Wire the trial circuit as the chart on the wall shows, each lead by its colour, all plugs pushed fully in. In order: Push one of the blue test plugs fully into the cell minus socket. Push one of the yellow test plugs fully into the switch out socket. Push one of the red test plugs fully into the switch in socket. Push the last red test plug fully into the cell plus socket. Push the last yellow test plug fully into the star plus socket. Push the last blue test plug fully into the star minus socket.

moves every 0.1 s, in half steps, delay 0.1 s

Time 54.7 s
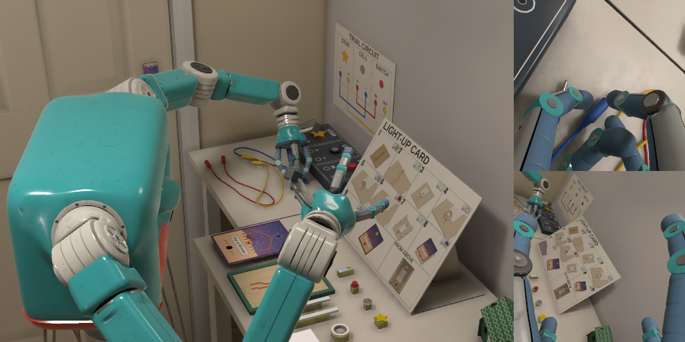C530 R534687550530512595594511469126t500427623i572500623m500572623r428500623e481738476 L522787741512576437514436425000t500518623i517500624m500517579r484500623e460720737

L496502500500504500500
L492508502500510500500
L490514503500514500500
L490516503500514500500
L492516502500510500500
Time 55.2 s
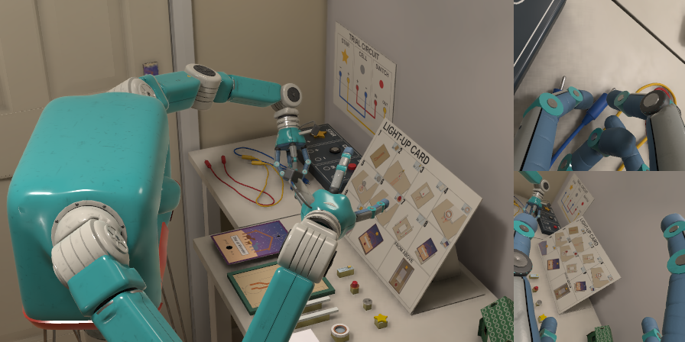C530 R534687550530512595594511469126t500427623i572500623m500572623r428500623e481738476 L520790742507576436509436424000t500518623i517500624m500517579r484500623e464722734

L496512500
L498508501
L500506500
hold
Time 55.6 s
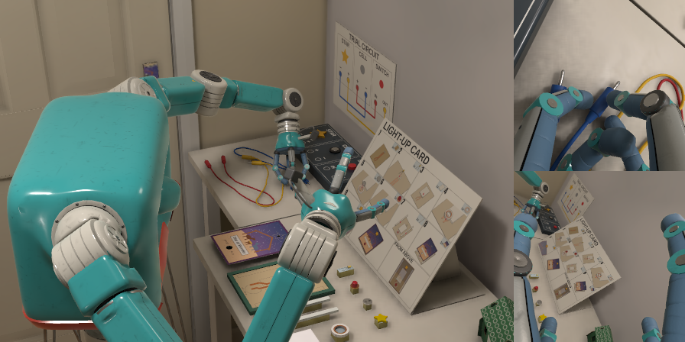C530 R534687550530512595594511469126t500427623i572500623m500572623r428500623e481738476 L519793742505576436506435424000t500518623i516500623m500517579r484500623e466724732

Li501500500
L497500499i502500500
Li503500500
Li504500501
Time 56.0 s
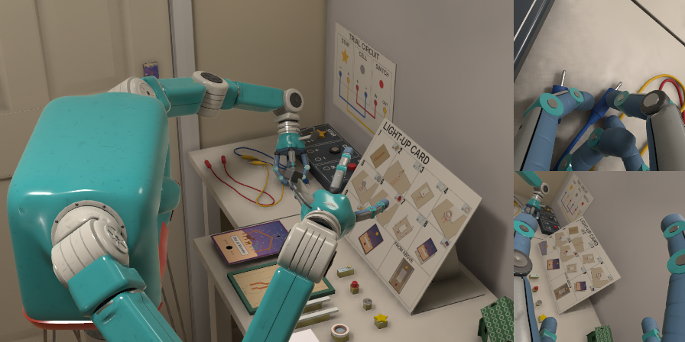C530 R534687550530512595594511469126t500427623i572500623m500572623r428500623e481738476 L519793742505576436506436424000t500518623i516500623m500517579r484500623e466724732

Li505500501
L498502501i505500502
L498502501500498500500
Li504500503r499500501
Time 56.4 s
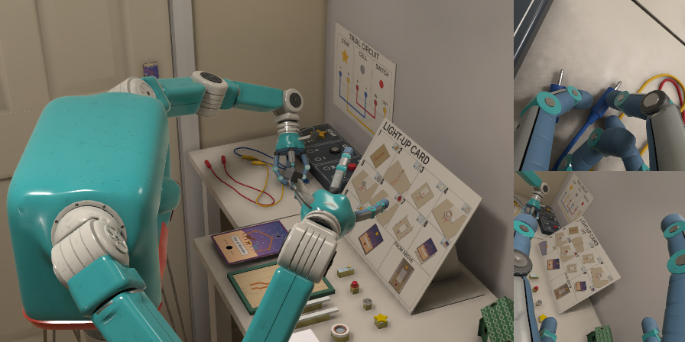C530 R534687550530512595594511469126t500427623i572500623m500572623r428500623e481738476 L519793742505576436506435424000t500518623i517500623m500517579r484500623e466725732

Li502500503r498500501
hold
Lr498500501
L497504499r499500500
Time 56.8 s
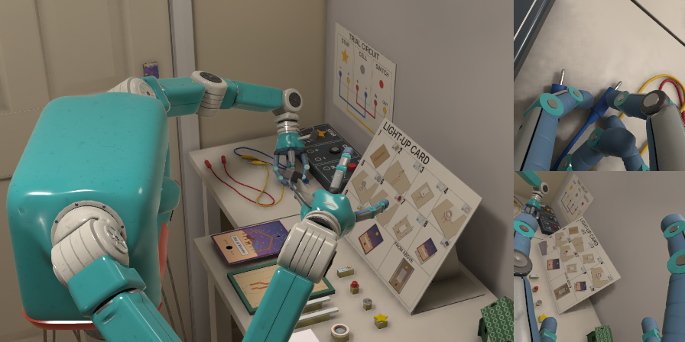C530 R534687550530512595594511469126t500427623i572500623m500572623r428500623e481738476 L519793742506576436506435424000t500518623i516500624m500517579r483500624e466724733

Li503500501r501500500
Li504500500r502500499
L497502499r501500500
L497498499501502502500i505500499r501500499
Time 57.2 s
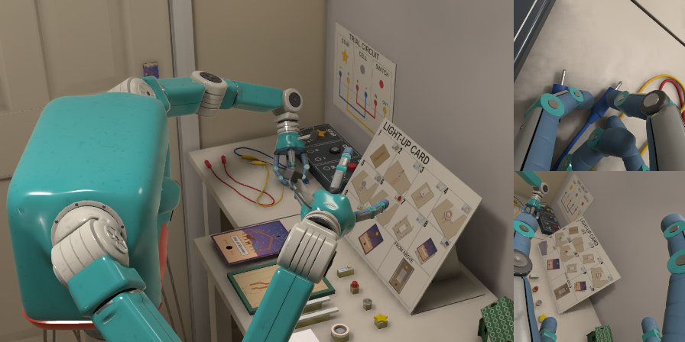C530 R534687550530512595594511469126t500427623i572500623m500572623r428500623e481738476 L519793742506576436506435424000t500518623i517500623m500517579r483500623e466724733

L500496500i504500500
hold
L502496499i499500501
Li496500501r499500501
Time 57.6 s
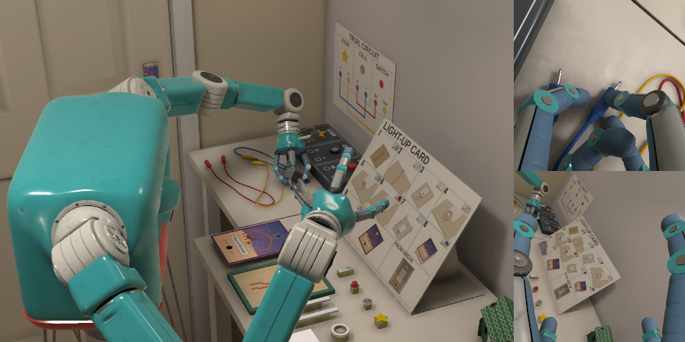C530 R534687550530512595594511469126t500427623i572500623m500572623r428500623e481738476 L520793742505577436506436424000t500518623i520500623m500517579r484500623e466724732

hold
Li497500500
hold
Li500500499
